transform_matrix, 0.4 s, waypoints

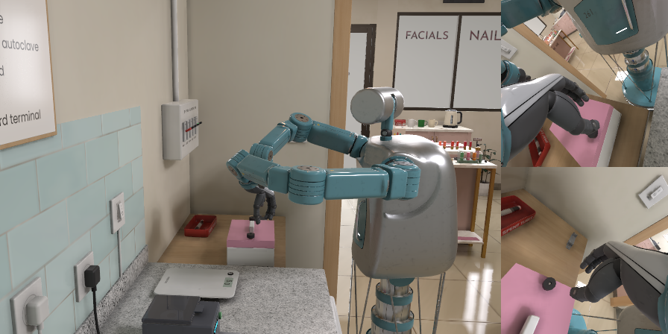R 476 -112 1043, 0 0 -100, -16 -99 0, 44, tips 15 17 124, 21 76 125, 4 77 126. L 460 99 1043, 1 0 -100, 55 84 1, 44, tips 16 -17 124, 21 -76 125, 4 -76 125. Base. Camera 369 1535 1508, 9 -98 -20, -100 -10 1
right matrix: 0.987 -0.161 -0.002 0.476 -0.161 -0.987 0.004 -0.112 -0.003 -0.004 -1.000 1.043; gripper: 0.044; thumb: 0.015 0.017 0.124; index: 0.021 0.076 0.125; middle: 0.004 0.077 0.126
left matrix: -0.838 0.546 0.007 0.460 0.546 0.838 0.003 0.099 -0.004 0.006 -1.000 1.043; gripper: 0.044; thumb: 0.016 -0.017 0.124; index: 0.021 -0.076 0.125; middle: 0.004 -0.076 0.125
base: 0.000 0.000 0.000

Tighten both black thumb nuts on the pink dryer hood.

right matrix: 0.999 0.049 -0.008 0.434 0.049 -0.999 0.003 -0.129 -0.008 -0.003 -1.000 1.071; thumb: 0.014 0.017 0.124
left matrix: -0.934 0.358 -0.001 0.418 0.358 0.934 -0.001 0.109 0.001 -0.002 -1.000 1.071; middle: 0.004 -0.075 0.125
